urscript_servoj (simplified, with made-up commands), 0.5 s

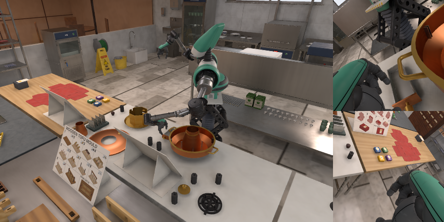R joints 87 57 -40 119 79 -106 42, 421 -206 446, 1 0 -100, 98 18 1, 28, tips 15 17 124, 15 77 125, 7 43 74, -10 40 66, -21 39 60. L joints 22 71 -31 77 117 -104 -115, 310 418 71, -18 -17 -97, 39 89 -23, 30, tips 15 -16 124, 15 -78 125, 6 -43 75, -10 -40 66, -22 -39 59. Torso joints 315. Base. Camera 84 1751 981, 13 -87 -48, -99 -15 0
right: servoj([1.5133, 0.9913, -0.6905, 2.0728, 1.3828, -1.8425, 0.7358])
right: rq_move(180)
right: set_thumb([0.015, 0.017, 0.124])
right: set_index([0.015, 0.077, 0.125])
right: set_middle([0.007, 0.043, 0.074])
right: set_ring([-0.010, 0.040, 0.066])
right: set_little([-0.021, 0.039, 0.060])
left: servoj([0.3902, 1.2425, -0.5412, 1.3413, 2.0429, -1.8212, -2.0119])
left: rq_move(175)
left: set_thumb([0.015, -0.016, 0.124])
left: set_index([0.015, -0.078, 0.125])
left: set_middle([0.006, -0.043, 0.075])
left: set_ring([-0.010, -0.040, 0.066])
left: set_little([-0.022, -0.039, 0.059])
set_torso([0.315])
set_base([0.000, 0.000, 0.0000])

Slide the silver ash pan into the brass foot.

right: servoj([1.5129, 0.9922, -0.6899, 2.0734, 1.3834, -1.8423, 0.7359])
right: rq_move(178)
right: set_index([0.015, 0.076, 0.125])
right: set_ring([-0.010, 0.040, 0.065])
right: set_little([-0.021, 0.039, 0.059])
left: servoj([0.4511, 1.1937, -0.5734, 1.2480, 1.9747, -1.9034, -1.9823])
left: set_thumb([0.015, -0.015, 0.124])
left: set_middle([0.006, -0.043, 0.074])
left: set_ring([-0.010, -0.040, 0.065])
left: set_little([-0.021, -0.039, 0.059])
set_base([0.000, 0.000, -0.0006])
